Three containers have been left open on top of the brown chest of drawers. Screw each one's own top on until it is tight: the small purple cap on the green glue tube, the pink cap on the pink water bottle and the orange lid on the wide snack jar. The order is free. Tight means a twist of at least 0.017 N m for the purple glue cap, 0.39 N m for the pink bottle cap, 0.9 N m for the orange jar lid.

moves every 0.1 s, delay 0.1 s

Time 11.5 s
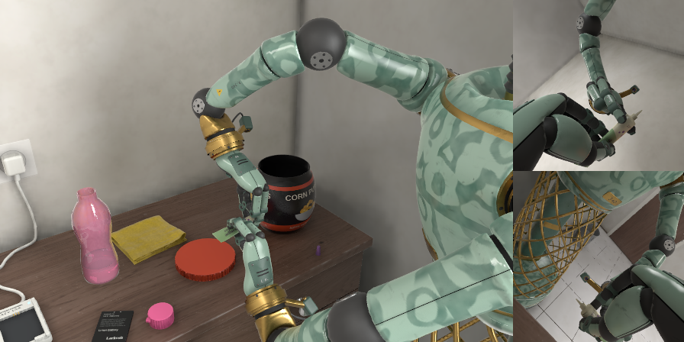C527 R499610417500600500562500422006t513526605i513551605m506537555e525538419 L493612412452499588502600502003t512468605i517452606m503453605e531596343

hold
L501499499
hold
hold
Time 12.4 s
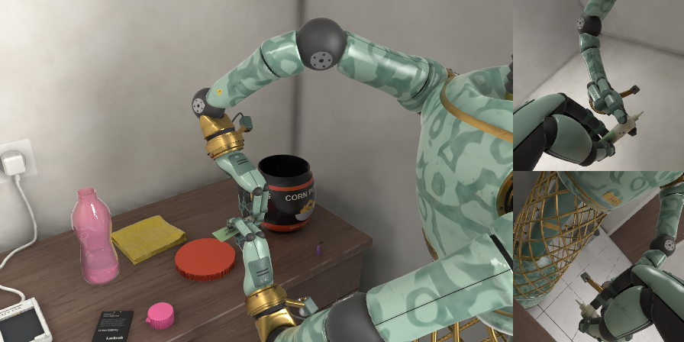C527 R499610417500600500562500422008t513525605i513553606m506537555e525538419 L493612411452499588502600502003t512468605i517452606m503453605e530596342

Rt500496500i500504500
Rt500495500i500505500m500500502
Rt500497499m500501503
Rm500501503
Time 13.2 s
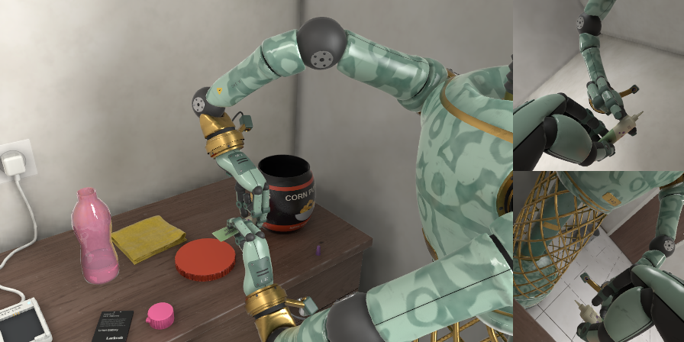C527 R499609417500600500562500422015t512520604i513559606m506537561e525537419 L493612411452499588502600502003t512468605i517452606m503453605e530596342

R512480507500512500500
R519488513500521500500
R523495517500525500500
R523500518500526500500 L502500499501500499500
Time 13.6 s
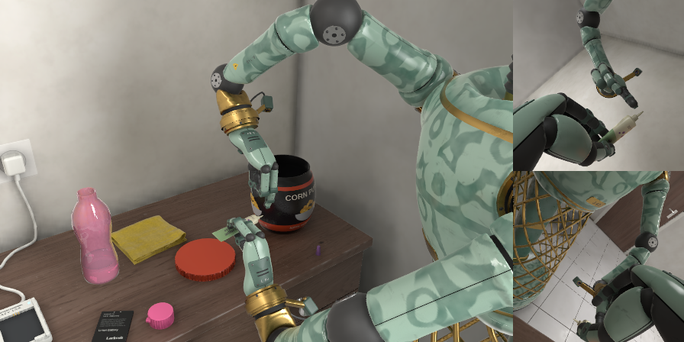C527 R504601422500600500543500410015t512520604i513559606m506537562e530529419 L493612411452499588502600502003t512468605i517452606m503453605e530596342

R522506518500526500500 L502501500502501496500
R522510517500526499500 L502503501502503492500
R522516517500526499500 L504505501503506487500
R522522517501526500500 L505507501505507483500
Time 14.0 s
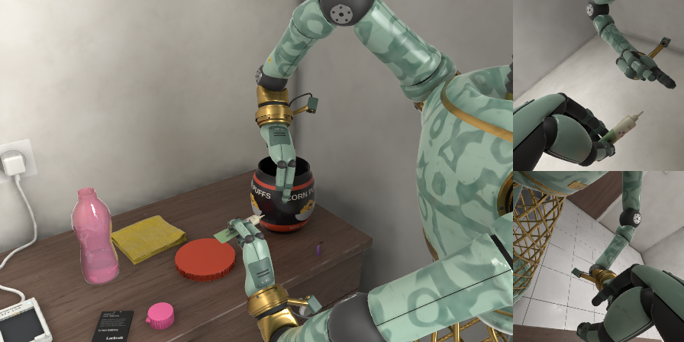C527 R514605430500600499504499400015t512520604i513559606m506537562e534523424 L494613412455501590511599505003t512468605i517452606m503453605e531597342

R522528517501526500500 L505509502506508480500
R522533517500525500500 L505509503507509478500
R522539516500525499500 L505510503507510477500
R521541516501525499500 L506511503506510477500e505505498
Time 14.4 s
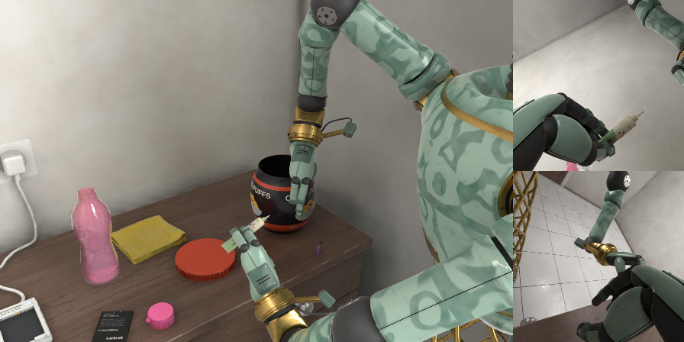C527 R523618438499600499465498406015t512520604i513559606m506537562e531526435 L496617414468504595543590510003t512468605i517452606m503453605e532598342

R520539515501522500500 L506511502506510477500
R518535513501519500500 L506511502507509477500
R514526509501515500500 L505511503507509478500
R509517506501510500500 L505511503507510478500
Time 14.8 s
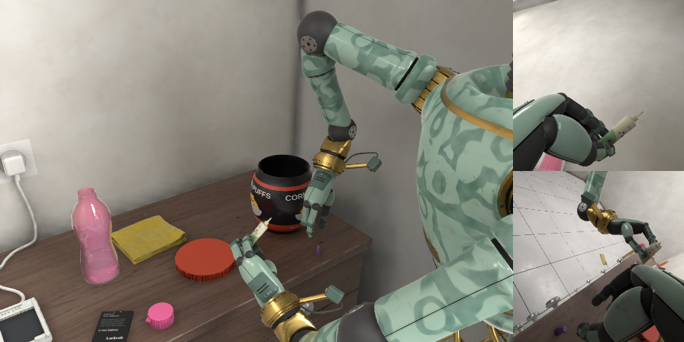C527 R531635445500600499437499423015t512520604i513559606m506537562e528540453 L498623416484503599573568510003t512468605i517452606m503453605e533599341

R505508502500505500500 L506511503506510477500
L506511503506510477500
L506511503507510477500
R500499499501500500500 L505511503507509477500
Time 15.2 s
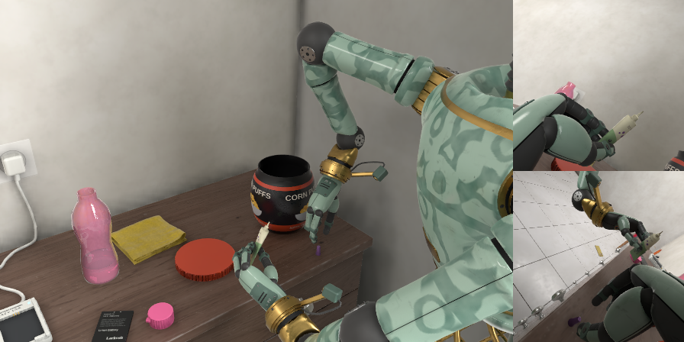C527 R533638446500600499431499427015t512520604i513559606m506537562e528546457 L501628417499495600592538502003t512468605i517452606m503453605e534600342

L505511503506509479500
R501500499 L505509503505508482500
L504506502504505487500
L503504501502504491500
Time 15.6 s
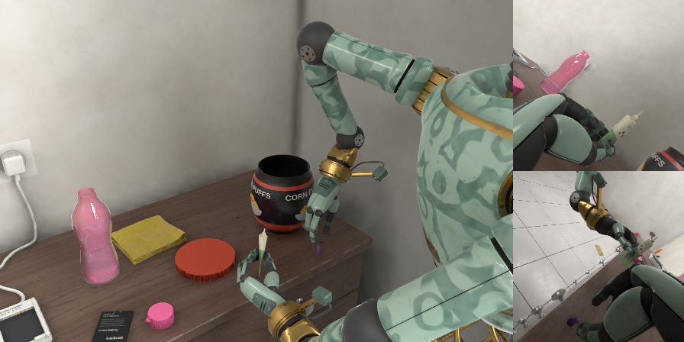C527 R533638446500600500431500427015t512520604i513559606m506537562e528545457 L503632419509485598599509492003t512468605i517452606m503453605e535601344

L503503500501503494500
L502502500501502495500
hold
hold
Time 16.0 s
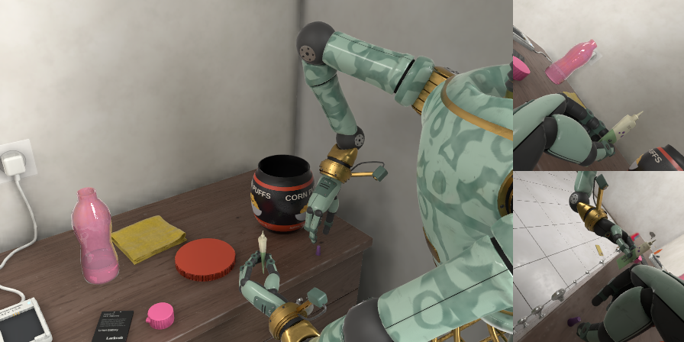C527 R533638446500600500431500427015t512520604i513559606m506537562e528545457 L504633419511482598599500489003t512468605i517452606m503453605e536601345

hold
hold
hold
R500500499 Lt500491497i500509497
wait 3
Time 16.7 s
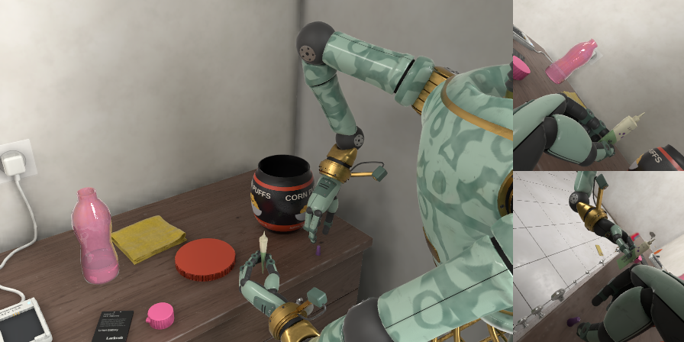C527 R533638446500600500431500427015t512520604i513559606m506537562e528545457 L504633419511482598599500489003t512469605i518453606m503453605e536601345

R501505499t500501500i500497499
R501511499t500505499i500493498m500500499
R501513499t500503500i500496500m500500501 Lt502490497i499507497
R501513499t500501500i500499500
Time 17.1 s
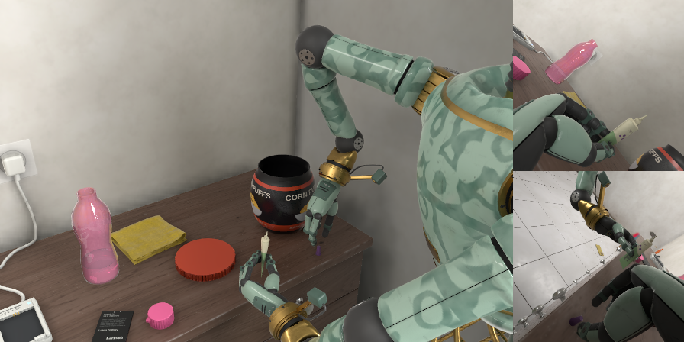C527 R533641446500600500431500427013t513521604i513556605m506537562e528548457 L504633419511482598599500489003t511469605i518454605m503453605e536601345

R501513499t501504499i501496499m500500499
R501512500t500499500i500499500m499500500
R502507500t500503499i500496499m500500499
Rt500503500i500497500m500500497
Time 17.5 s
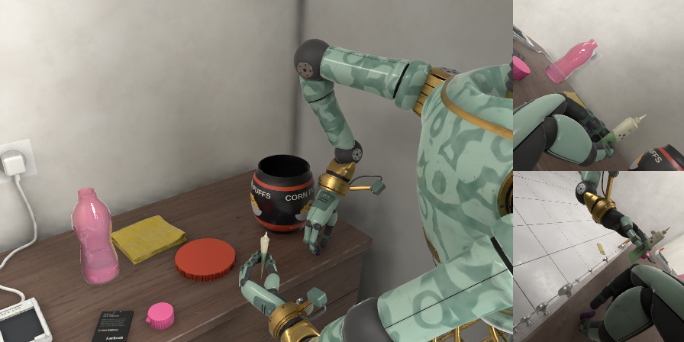C527 R533647446500600500431500427007t513525603i514552604m505537561e527554459 L504633419511482598599500489003t511469605i518454605m503453605e536601345

Rt500499500i500501500m500500501
Rt500502500i500498500m499500500 Lt503490497
Rt500501501i500499501m500500502
Rt500502501m500500501 L502500499500500499500
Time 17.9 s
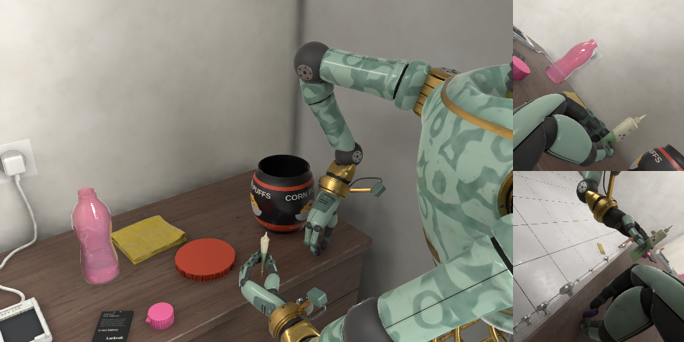C527 R533647446500600500431500427006t513525603i513551605m505536561e527554459 L504633419511482598599500489003t511469605i518454605m503453605e536601345

R500497499t500502501i500497501 L502499499500500498500
R499486498500499500500t500504500i500495500m500500501 L502499499500500498500
R499473497500496500500t500505500i501494500 L502499498500500498500
R496465494500488500500t500505500i501494499 L502499498499500498500
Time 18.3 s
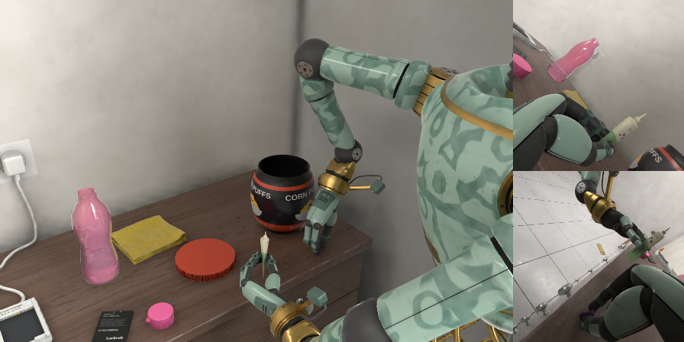C527 R533644446500600500432500427002t513528605i513548606m505536562e527552458 L504633419511482598599498489003t512469605i518454605m503453605e535601345

R492462491499479500500t500504500 L502499499
R491462490500474500500t500504500 L502499499500500499500
R490464491500473500500t500505500
R489468490500473500500t500503499i500498499
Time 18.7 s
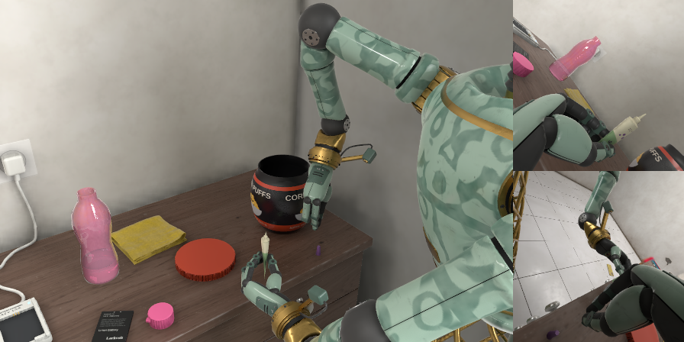C527 R529628443500600500454500411000t513532605i514543605m505536562e528535447 L504633419510482598599495489003t512469605i518454605m503453605e534600343

R488472488500472500500t500507497i501493498m500500498
R487476486500472500500t500504498i501495499m500500497
R485481484500473500500
R482488481500473500500m500500497
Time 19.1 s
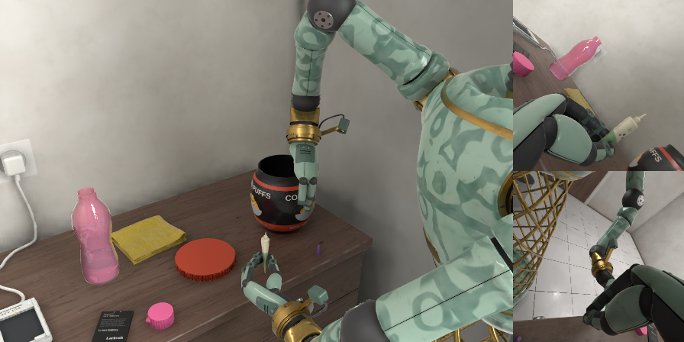C527 R523614437500600500500500400000t513534604i514543606m505537560e531526431 L504633419510482598599495489003t512469605i518454605m503453605e534600343

R479493480500473500500
R477497479499474500500m500500498
R477501478499474501500
R478503478500476501500
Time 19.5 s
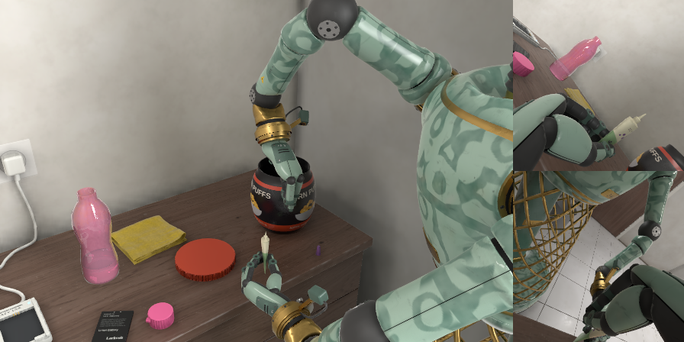C527 R514612429501600500535500406000t513534604i515542605m505537558e529529424 L504633419510482598599495489003t512469605i518454605m503453605e534600343

R481502480500479501500 Lt504491497
R486501485499484501500
R491501490499489500500i500497499
R496501495500494500500t500504499
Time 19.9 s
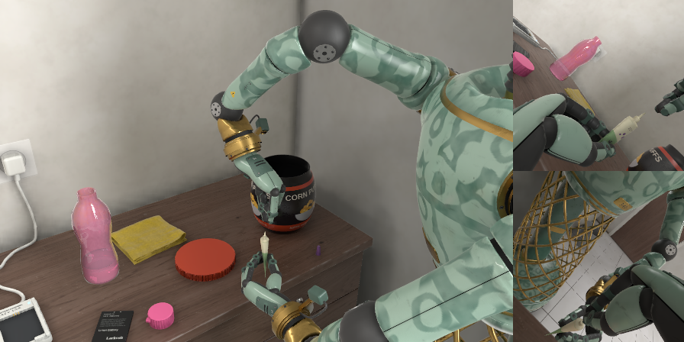C527 R505613421500600500563500423000t513534604i515542605m505537557e526536419 L504633419510482598599495489003t513469605i518454605m503454605e534600343

hold
hold
Ri501497499
hold
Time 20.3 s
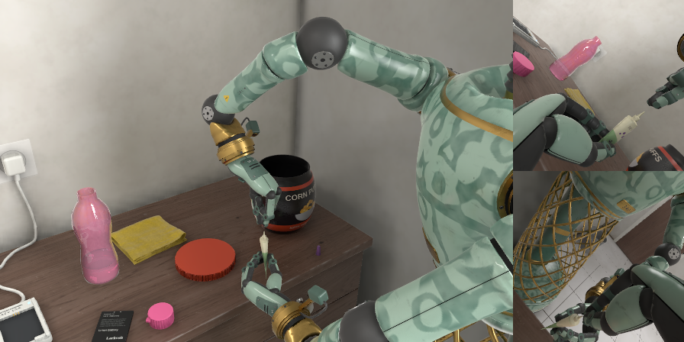C527 R504613420501600500568500426000t512533604i514542605m505537557e525537418 L504633419510482598599495489003t513469605i518453605m503454605e534600343

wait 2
Ri500498499
R502499500t500504498i500499499m500500501 Lt502491497
Rt500504499
Rt500503499i500501500m500500502
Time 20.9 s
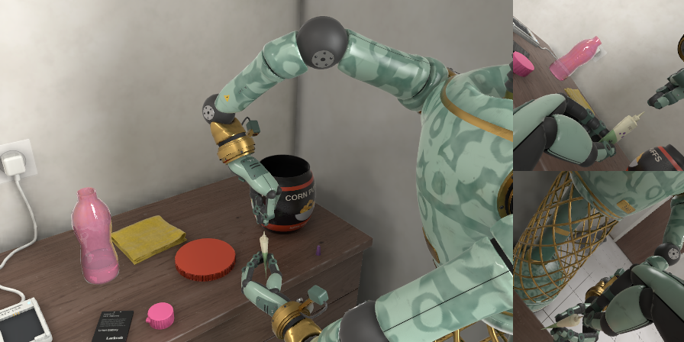C527 R504613420500600500567500426000t512532605i515541605m505537558e525537418 L504633419510482598599495489003t513469605i518454605m503454605e534600343

Rt500504499
Rt500504499m500500502
hold
hold
hold
Rt500503499
R501500499
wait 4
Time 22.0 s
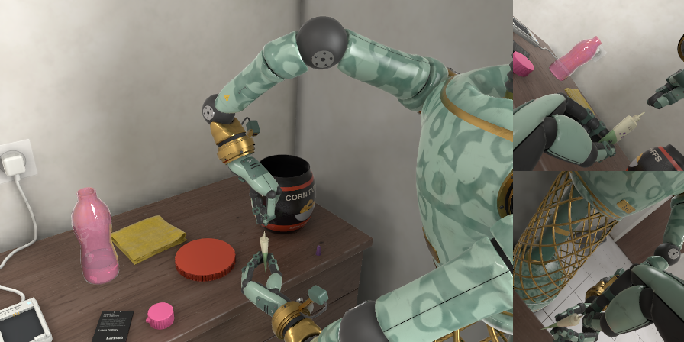C527 R504613420500600500567500426000t512532605i515541605m505536560e525537418 L504633419510482598599495489003t513469605i518454605m503454605e534600343

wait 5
Lt501491497
hold
hold
hold
hold
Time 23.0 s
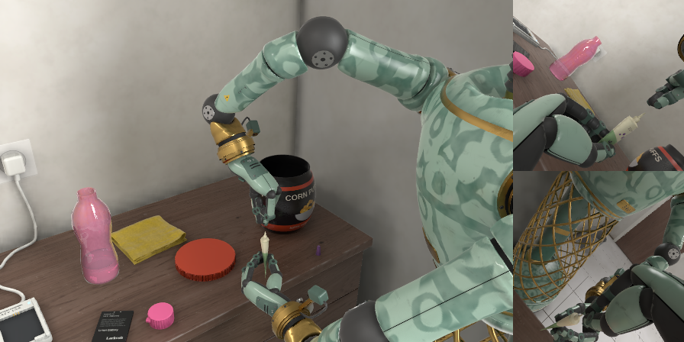C527 R504613420500600500567500426000t512532605i515541605m505536560e525537418 L504633419510482598599495489003t512469605i518454605m503454605e534600343

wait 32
R503500500500501500500i500502500
R507500504500506500500t500501499i500504501
R513499510500512500500t500494500i499511502m500500501
R519498515500518501500t500488499i498517501m500500502
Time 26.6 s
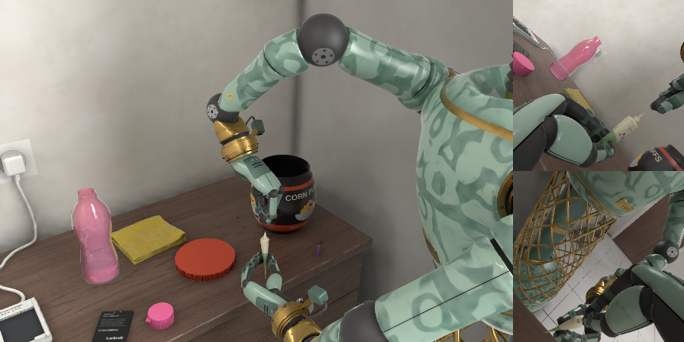C527 R507613423501600500560500420000t512531604i515543605m505536561e526535420 L504633419510482598599495489003t512469605i518454605m503454605e534600343

R522498518500522501500t500487499i498520501
R524499520500524500500t500491500i499512499
R525501520500525499500t500496500i499505499
R523504519500525499500
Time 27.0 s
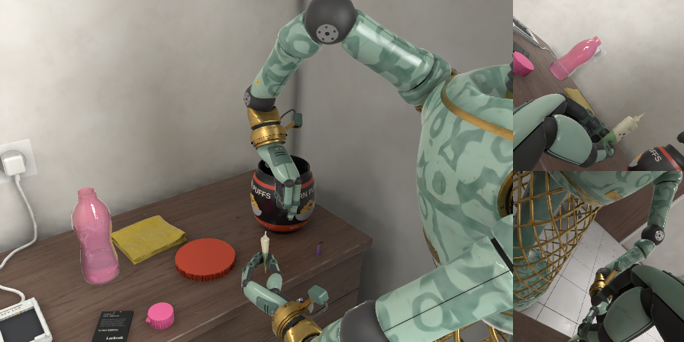C527 R515613430500600499532499405016t512520604i513560606m505536562e529530424 L504633419510482598599495489003t512469605i518454605m503454605e534600343

R521507517501525499500t501501500
R519511515501525500500
R518516513500525500500
R515521512500525500500 Lt503490498
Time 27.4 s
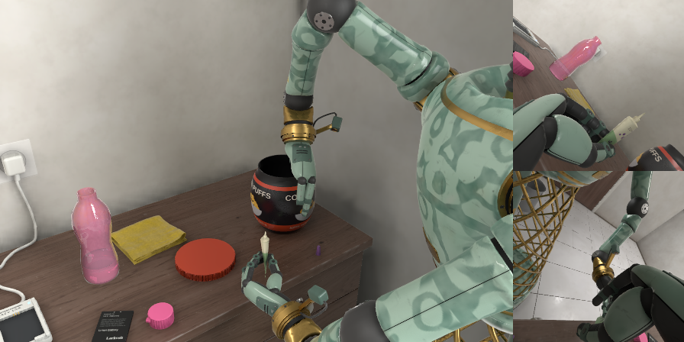C527 R524617438500600499494499400016t513520604i513559606m505536562e530527433 L504633419510483598599495489003t512469605i518454605m503454605e534600343

R513525511501525500500
R512528509501526500500
R511530507500525500500t500501500
R510529507500523500500
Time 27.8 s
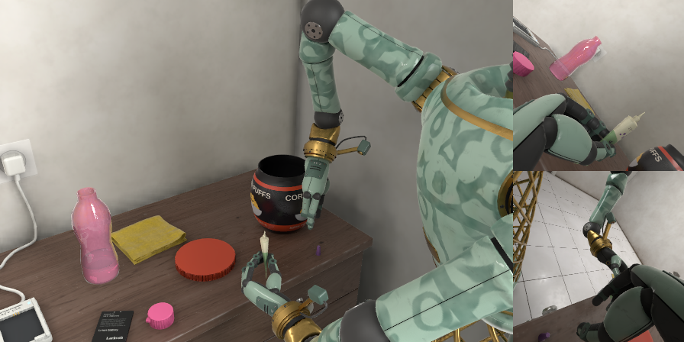C527 R529629443500600499455499410016t513520604i513559606m505536562e529534447 L504633419510483598599495489003t513469605i518454605m503454605e534600343

R508525506500520500500
R506519504501515499500
R505512502501510500500
R503506500
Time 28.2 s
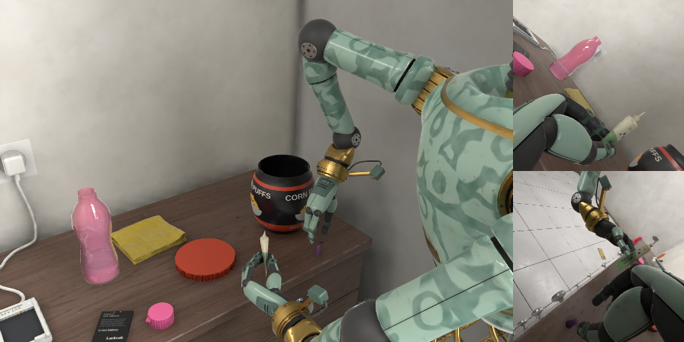C527 R532639446500600500433500426015t513521604i513559606m505536562e529544457 L504633419510483598599495489003t513469605i518454605m503454605e534600343

R501501500500501500500
hold
hold
R501505499t500502501i500498500
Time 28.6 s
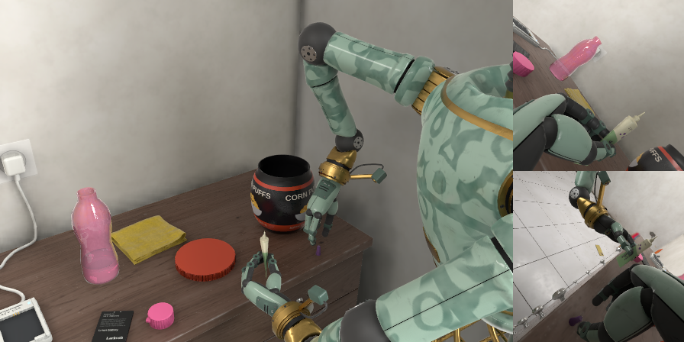C527 R533640446500600500431500427015t513521604i513559606m505536562e529546459 L504633419510482598599495489003t513469605i518454605m503454605e534600343

R501510499t500502500i500496499
R500512499i500498500
R500511499t500503499i500497499
R500510499t500506499i501494499m500500498e501511504
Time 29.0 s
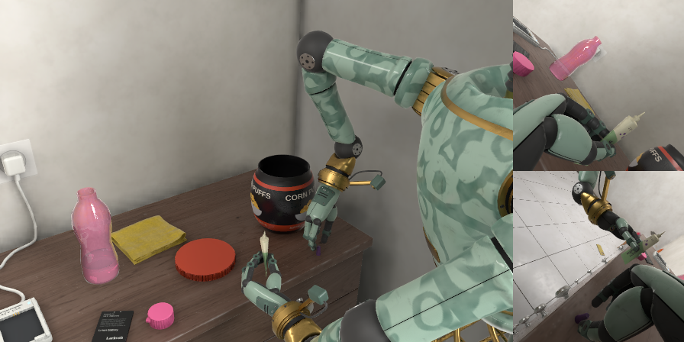C527 R533644446500600500431500427011t513523604i513557605m505536562e529550459 L504633419510483598599495489003t513469605i518454605m503454605e534600343

R501510499t500501500i500499500m500501500e501510504
R501506499t500503499i500497499m500500499e500505502
Rt500497501i500504501m500500501
Ri500503501
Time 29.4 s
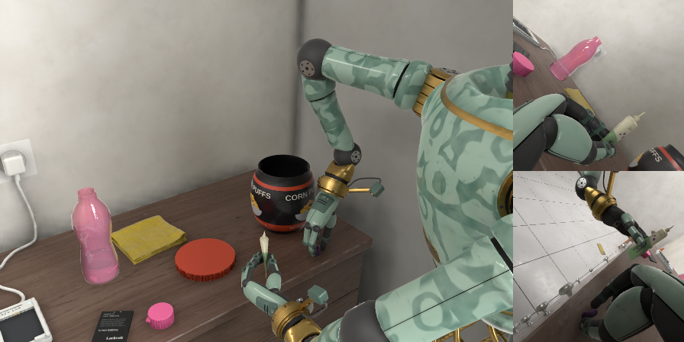C527 R533647446500600500431500427006t513526603i513554605m505537561e529554461 L504633419510483598599495489003t513469605i518454605m503454605e534600343

hold
R501500500
R501500501
R501500501
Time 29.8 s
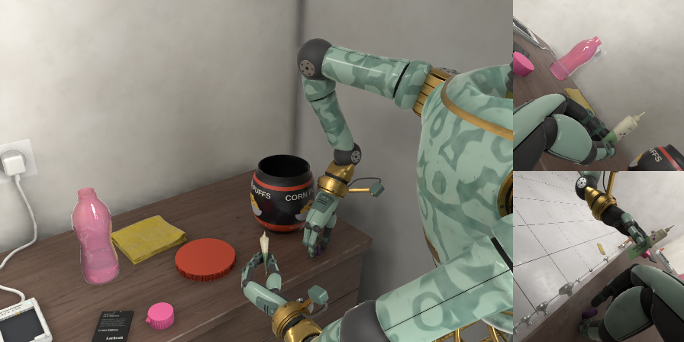C527 R533647446500600500431500427011t513523605i513557606m505537562e529554461 L504633419510482598599495489003t513469605i518454605m503454605e534600343

hold
hold
Rt500505500i500496500
Rt500506500i500495500
Ri500495500
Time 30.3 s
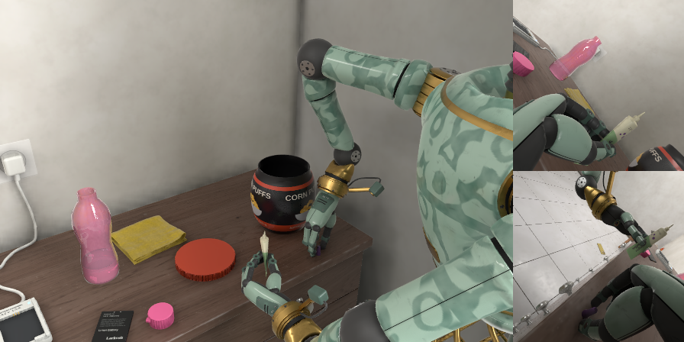C527 R533647446500600500431500427008t513525605i513555606m505537562e529554461 L504633419510482598599495489003t513469605i518454605m503454605e534600343

Rt500505500i500495500
Rt500505500i501495500
Rt500505500i501495500
Rt500505500i501494500
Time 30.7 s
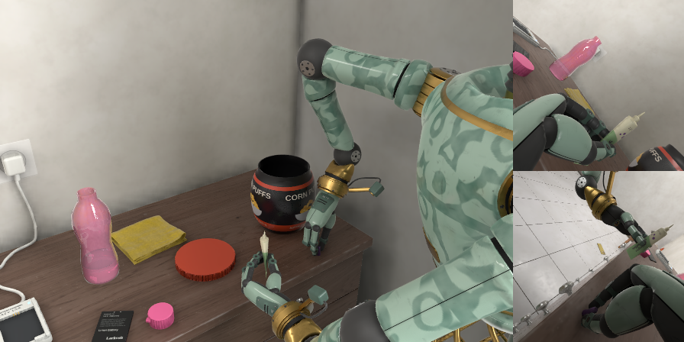C527 R533647446500600500431500427000t513531605i514550606m505537562e529554461 L504633419510482598599495489003t513469605i518454605m503454605e534600343

Rt500503498i500495498
Rt501507497i501491496m500500498
Rt501509496i501490496m500500497
Rt501510497
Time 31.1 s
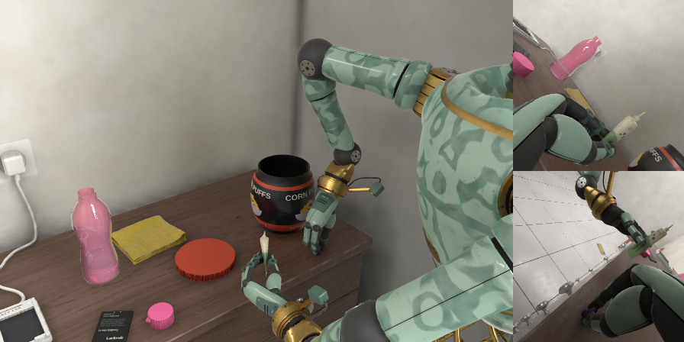C527 R533647446500600500431500427000t513531605i514548606m505537561e529554461 L504633419510483598599495489003t513469605i518454605m503454605e534600343

Rt501510497m500500497
Ri502490497
Rm500500497
hold
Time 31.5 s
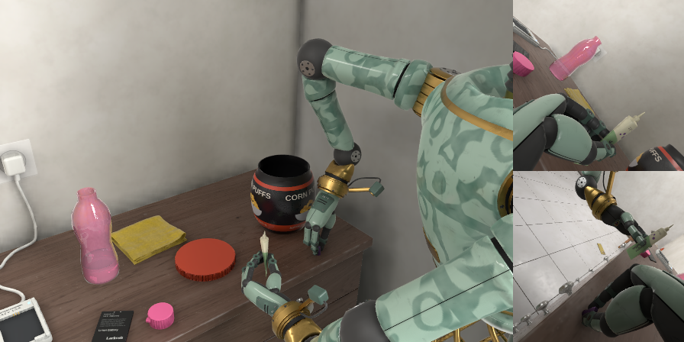C527 R533647446500600500431500427000t513532604i514548606m505537558e529554461 L504633419510482598599495489003t513469605i518454605m503454605e534600343

hold
R501486499500499500500t501509497m500500498
R499471498500496500500
R496464494500488500500 Lt502490496m500502499
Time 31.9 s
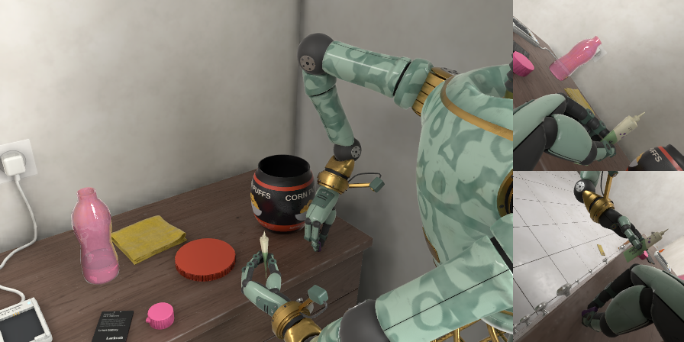C527 R532643446500600500432500426000t513532604i514548606m505537555e529551461 L504633419510483598599495489003t513469605i518454605m503454605e534600343

R493462491500479500500m500500498
R492462490500474500500
R491463490500473500500
R490467489500473500500
